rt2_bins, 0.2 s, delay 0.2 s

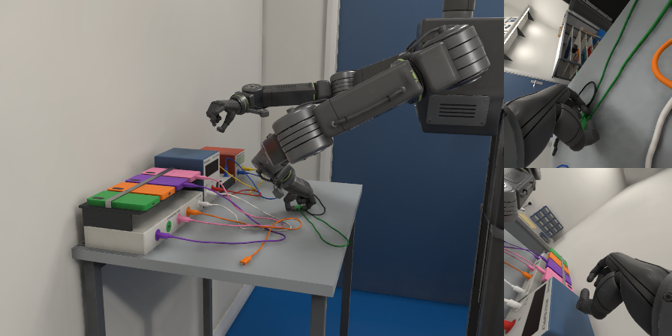R 665 -123 1029, 33 54 -77, 17 77 61, 7, tips 15 26 90, 15 53 92, 6 36 62, -9 34 55, -18 33 50. L 403 -71 824, 18 -38 -91, 87 50 -4, 6, tips 15 -26 90, 15 -53 92, 5 -36 62, -8 -34 55, -18 -33 50. Base. Camera 178 1184 1255, 27 -93 -24, -96 -28 1

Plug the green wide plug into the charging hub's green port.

0 128 128 128 128 128 128 234 128 128 128 128 128 128 128 128 128 128 128 128 128 128 128 128 128 127 128 128 128 237 128 128 128 128 128 128 128 128 128 128 128 128 128 128 128 128 128 128
